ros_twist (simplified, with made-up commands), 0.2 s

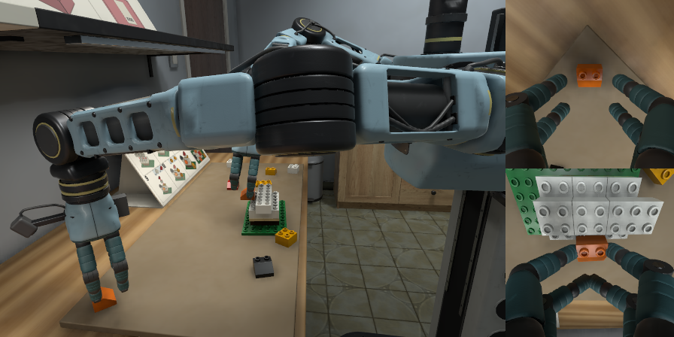R 440 66 896, 16 8 -98, -14 99 5, 24, tips 18 -18 129, 19 22 131, -19 4 125, -19 -5 125. L 594 343 857, 0 0 -100, 68 -73 0, 47, tips 19 32 131, 19 -32 131, -19 -32 131, -19 31 131. Base. Camera 285 691 1157, 19 -93 -32, -98 -19 -4

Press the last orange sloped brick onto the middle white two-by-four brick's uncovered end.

right_twist: {linear: {x: -0.010, y: -0.003, z: -0.007}, angular: {x: 0.01, y: -0.01, z: 0.02}}
right_gripper: {position: 0.009}
right_thumb: {thumb_x: 0.000, thumb_y: 0.000, thumb_z: 0.000}
right_index: {index_x: 0.000, index_y: 0.000, index_z: 0.000}
right_middle: {middle_x: 0.000, middle_y: 0.000, middle_z: 0.000}
right_ring: {ring_x: 0.000, ring_y: 0.000, ring_z: 0.000}
left_twist: {linear: {x: -0.005, y: -0.005, z: -0.065}, angular: {x: 0.00, y: 0.00, z: 0.00}}
left_gripper: {position: 0.047}
left_thumb: {thumb_x: 0.000, thumb_y: 0.000, thumb_z: 0.000}
left_index: {index_x: 0.000, index_y: 0.000, index_z: 0.000}
left_middle: {middle_x: 0.000, middle_y: 0.000, middle_z: 0.000}
left_ring: {ring_x: 0.000, ring_y: 0.000, ring_z: 0.000}
cmd_vel: {linear: {x: 0.000, y: 0.000}, angular: {z: 0.00}}
